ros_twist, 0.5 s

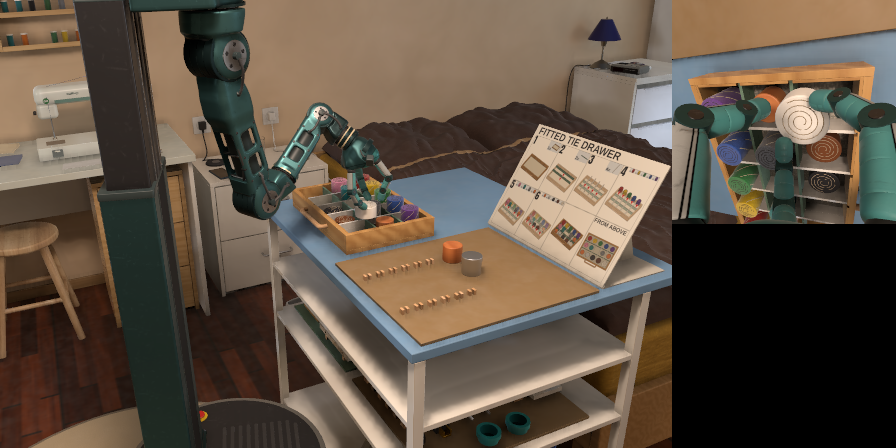R 425 158 130, 26 -9 -96, -90 35 -27, 44, tips 0 -22 149, 30 17 153, -30 17 153. Base. Camera 134 -1371 724, 12 91 -39, 99 -14 -3

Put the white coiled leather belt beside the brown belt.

twist: {linear: {x: -0.035, y: 0.006, z: -0.029}, angular: {x: -0.01, y: 0.00, z: -0.06}}
gripper: {position: 0.030}
thumb: {thumb_x: 0.000, thumb_y: 0.000, thumb_z: 0.000}
index: {index_x: 0.000, index_y: 0.000, index_z: 0.000}
middle: {middle_x: 0.000, middle_y: 0.000, middle_z: 0.000}
cmd_vel: {linear: {x: 0.000, y: 0.000}, angular: {z: 0.000}}
